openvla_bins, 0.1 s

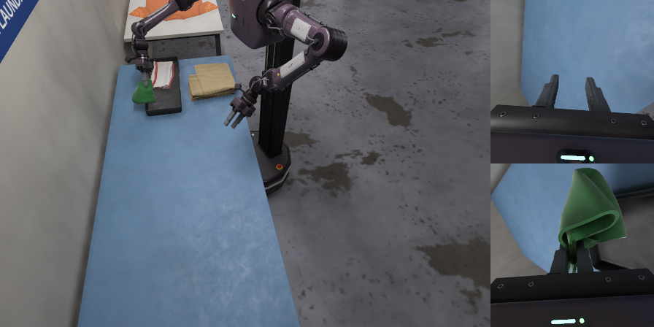R -537 -430 1516, 11 99 12, 6 -13 99, 11. L -66 -174 1233, -60 73 33, 59 12 80, 40. Base. Camera 1105, 0 -60 -80

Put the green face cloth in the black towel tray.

127 129 131 128 128 128 10 128 128 128 128 128 128 93 128 128 128
